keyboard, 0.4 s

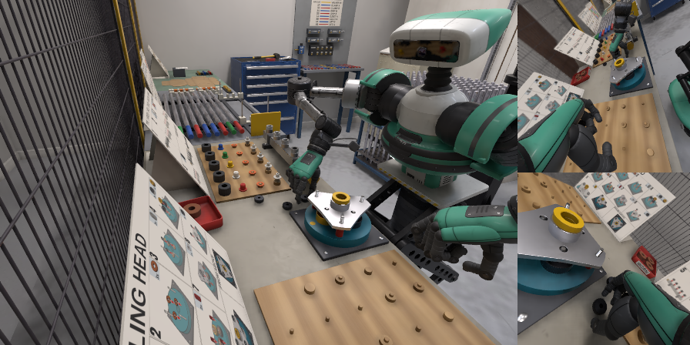R 149 469 704, 0 100 -1, -72 0 -70, 28, tips 15 17 125, 15 76 126, 6 44 74, -10 40 66, -21 39 60. L 305 336 316, 1 100 0, 75 -1 -66, 24, tips 17 -20 107, 17 -74 108, 7 -43 74, -10 -40 66, -21 -39 59. Base. Camera 480, 1 48 88, 100 -1 0

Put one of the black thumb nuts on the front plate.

R> d1 f1 x6 thumb 0 6 0 index 0 -6 0 L> x1
